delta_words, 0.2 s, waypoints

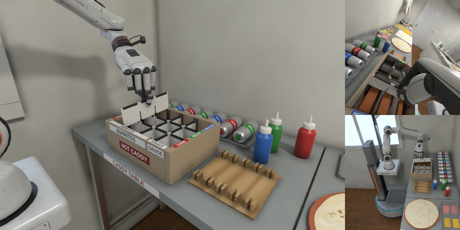R -97 204 684, 8 100 1, 63 -4 -77, 0, tips 21 54 176, 23 75 179, 9 63 93, -14 59 83, -31 58 75. Base. Camera 1263, 0 36 93, 100 1 0

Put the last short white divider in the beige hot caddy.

R down 20 ccw 2t502505499i501495498m500500500r500500500l501499501 B501501500
